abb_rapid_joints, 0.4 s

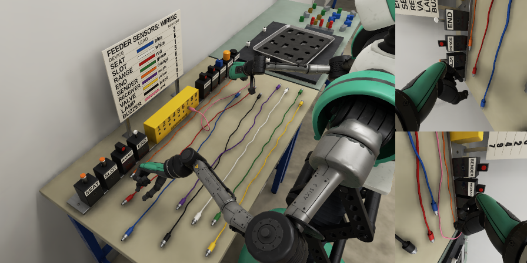R joints 22 38 -35 101 -4 -74 4, 528 -316 88, 13 -70 -70, 95 28 -10, 13, tips 15 27 125, 15 67 125, 7 44 75, -10 40 66, -22 39 60. L joints 14 66 -37 108 4 -56 20, 489 425 89, 21 68 -70, -95 32 2, 13, tips 15 -27 124, 15 -67 125, 6 -43 74, -10 -41 66, -21 -40 59. Torso joints 385. Base. Camera 55 764 840, 40 -61 -69, -84 -55 -1
T_ROB_R: MoveAbsJ [22.0,38.1,-35.0,100.9,-4.1,-73.8,4.4], vmax, fine, tool0;
T_ROB_R: g_MoveTo 13.3;
T_ROB_R: Set_thumb [15.2,26.9,124.5];
T_ROB_R: Set_index [15.0,66.5,125.3];
T_ROB_R: Set_middle [6.7,43.8,74.5];
T_ROB_R: Set_ring [-9.8,40.3,65.7];
T_ROB_R: Set_little [-21.5,38.9,59.5];
T_ROB_L: MoveAbsJ [13.8,65.6,-36.5,107.7,3.8,-56.3,20.4], vmax, fine, tool0;
T_ROB_L: g_MoveTo 13.4;
T_ROB_L: Set_thumb [15.1,-26.9,124.1];
T_ROB_L: Set_index [15.1,-67.4,125.1];
T_ROB_L: Set_middle [6.2,-43.2,73.7];
T_ROB_L: Set_ring [-9.7,-40.7,66.4];
T_ROB_L: Set_little [-21.1,-39.6,59.4];
Set_torso [385.1];
Set_base [0.0,0.0,0.0];

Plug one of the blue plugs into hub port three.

T_ROB_R: MoveAbsJ [23.1,26.9,-37.9,93.0,-19.5,-82.8,19.0], vmax, fine, tool0;
T_ROB_R: g_MoveTo 13.2;
T_ROB_R: Set_thumb [15.1,26.1,124.5];
T_ROB_R: Set_index [14.9,66.3,125.3];
T_ROB_R: Set_middle [6.6,43.9,74.7];
T_ROB_R: Set_ring [-9.9,40.5,64.9];
T_ROB_R: Set_little [-21.3,38.9,59.6];
T_ROB_L: MoveAbsJ [13.3,65.2,-35.2,97.9,3.3,-59.1,29.3], vmax, fine, tool0;
T_ROB_L: g_MoveTo 13.9;
T_ROB_L: Set_thumb [15.0,-27.2,124.1];
T_ROB_L: Set_index [14.5,-67.5,124.6];
T_ROB_L: Set_middle [6.6,-43.4,73.2];
T_ROB_L: Set_little [-20.9,-39.6,59.5];
